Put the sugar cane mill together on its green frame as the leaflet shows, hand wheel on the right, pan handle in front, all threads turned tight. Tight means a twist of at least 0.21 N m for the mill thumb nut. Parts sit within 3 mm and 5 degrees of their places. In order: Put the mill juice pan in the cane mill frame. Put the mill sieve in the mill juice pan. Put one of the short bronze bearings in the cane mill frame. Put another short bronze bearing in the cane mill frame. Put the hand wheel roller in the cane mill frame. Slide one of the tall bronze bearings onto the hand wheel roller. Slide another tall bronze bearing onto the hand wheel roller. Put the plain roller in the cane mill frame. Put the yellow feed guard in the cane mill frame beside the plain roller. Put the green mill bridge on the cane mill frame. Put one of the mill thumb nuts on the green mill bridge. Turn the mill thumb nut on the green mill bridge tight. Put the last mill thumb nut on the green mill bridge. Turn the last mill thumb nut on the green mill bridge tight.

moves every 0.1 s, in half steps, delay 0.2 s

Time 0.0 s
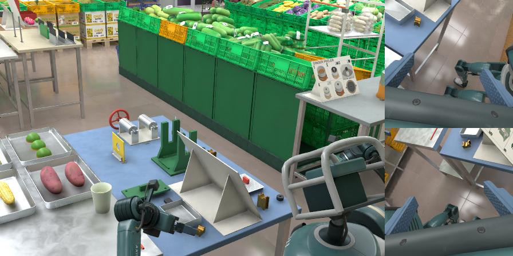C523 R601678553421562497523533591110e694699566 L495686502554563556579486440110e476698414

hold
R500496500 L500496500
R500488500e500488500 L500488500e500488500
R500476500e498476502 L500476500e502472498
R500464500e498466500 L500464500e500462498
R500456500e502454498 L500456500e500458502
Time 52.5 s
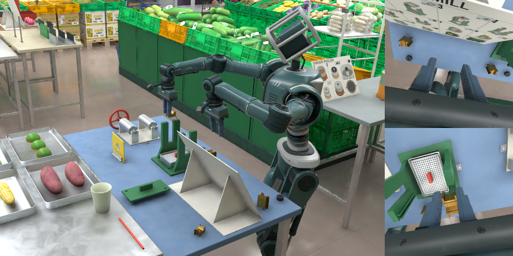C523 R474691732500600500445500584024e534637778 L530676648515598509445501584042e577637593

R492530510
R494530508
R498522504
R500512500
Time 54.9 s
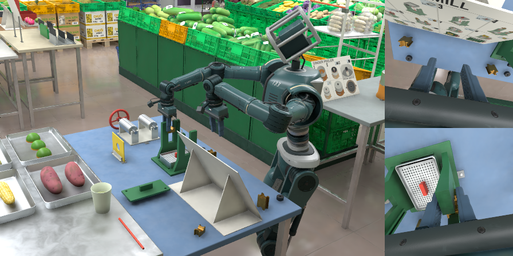C523 R473714732499600499446501584024e533648778 L530676648515598509445500584042e577637593

R498530502
R498512502
hold
hold
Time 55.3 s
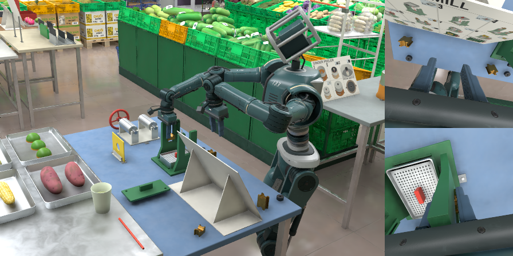C523 R473722732499600499446501584024e533654777 L530676648515598509445500584042e577637593

R498502502502498502510
R498502502502498502507
R498502502500500500500
R500502500
R500492498
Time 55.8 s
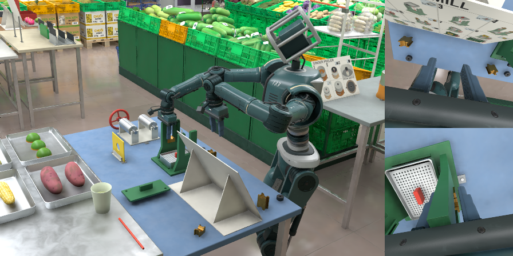C523 R473722732499600500446500584031e533654777 L530676648515598509445500584042e577637593

R500474498
R502450498
R502432500
R500422500
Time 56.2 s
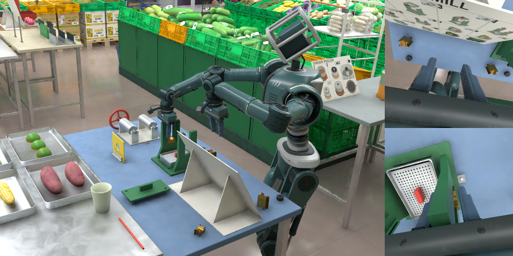C523 R473720732499600499446500584031e533652778 L530676648515598509445501584042e577637593

R500416500
R500416500
R500416500
R502436498
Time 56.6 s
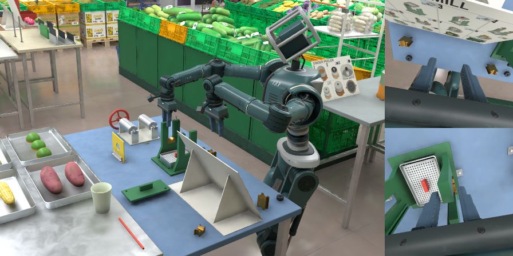C523 R473703732499600499446500584031e533644779 L530676648515598509445501584042e577637593

R502470498
R500494500
hold
hold
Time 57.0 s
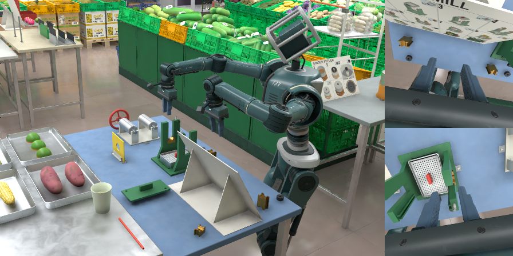C523 R473690732499600499446500584031e534638778 L530676648515598509445500584042e577637593

B498501499
B492505497
B484509494
B476514491
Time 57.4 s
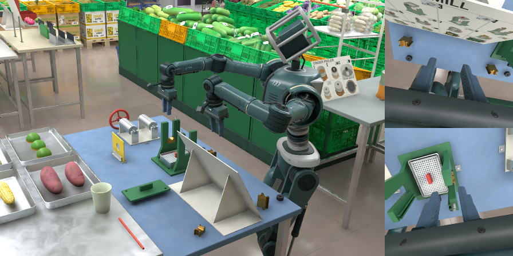C523 R473690732499600499446500584031e534638778 L530676648515598509445501584042e577637593

B468519489
B462523486
B456526483
B452529482
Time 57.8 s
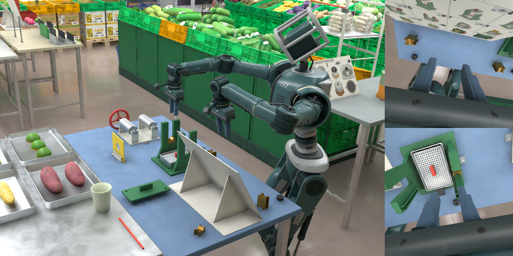C523 R484690731499600499448500586031e546638775 L539676645515598509447501585042e584637589

B448531480
B444534479
B443535479
B442535478
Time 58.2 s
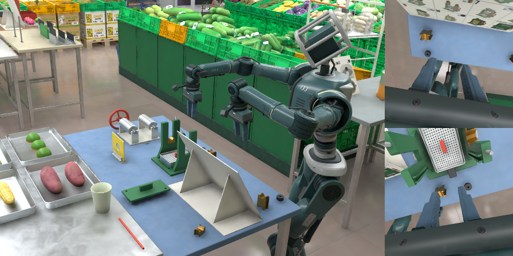C523 R506690727499600499453500588031e571638767 L556676638516598508452501588042e599637579

B443534478
B444534479
B448531480
B452529482
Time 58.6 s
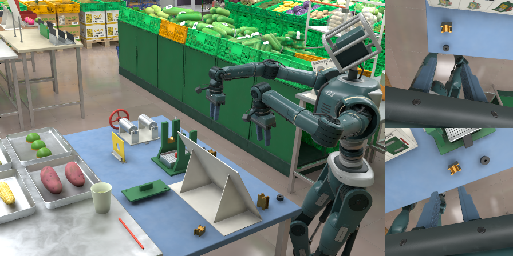C523 R534690720499600500459500591031e600638756 L577676627516598507458501591042e616637567

B456526484
B462523486
B469519488
B477514491
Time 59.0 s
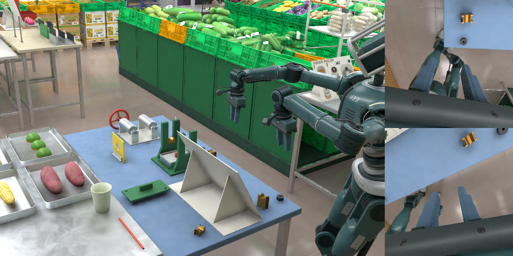C523 R556690712499600500464500593031e625638745 L595676618516598506463500593042e629637555

B484509494
B492504497
R498502502 B498502499
B500504499
